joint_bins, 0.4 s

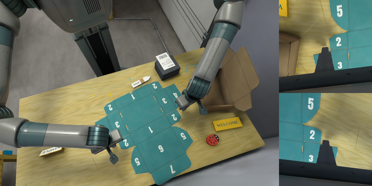R joints 73 30 -94 89 -105 77 -118, 628 -152 58, 0 0 -100, -1 -100 0, 0. L joints 90 36 -122 90 90 -57 53, 630 261 59, 0 0 -100, -1 -100 0, 0. Torso joints 806. Base. Camera 769 -34 836, -39 15 -91, 45 89 -5

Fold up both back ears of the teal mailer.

120 123 125 117 123 120 124 1 116 123 128 117 124 135 127 0 128 128 128 128
